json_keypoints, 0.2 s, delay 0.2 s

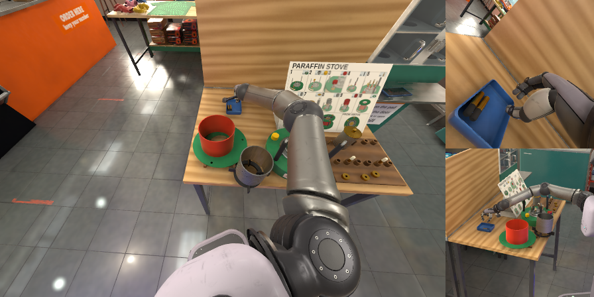R 719 -354 58, 29 -11 -95, 89 -33 31, 22, tips 13 22 104, 19 56 105, 5 57 105, -8 34 55. Base. Head -22 55. Camera 119 -29 561, 53 -21 -82, -38 -93 0
{"arm": {"points": [684.3, -341.2, 171.7, 700.4, -347.3, 51.1, 737.8, -361.2, 64.1], "thumb": [12.5, 22.0, 104.3], "index": [19.5, 56.1, 105.1], "middle": [5.5, 57.0, 105.5], "ring": [-8.3, 33.7, 55.2]}, "base": [0.0, 0.0, 0.000], "head": [-0.386, 0.961]}

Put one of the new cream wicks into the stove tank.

{"arm": {"points": [619.4, -385.6, 240.4, 625.0, -389.2, 118.8, 665.3, -396.5, 128.1], "thumb": [12.5, 21.6, 104.5], "index": [19.4, 56.2, 105.1], "ring": [-8.4, 34.3, 55.0]}, "base": [0.1, 0.2, 0.001], "head": [-0.384, 0.961]}
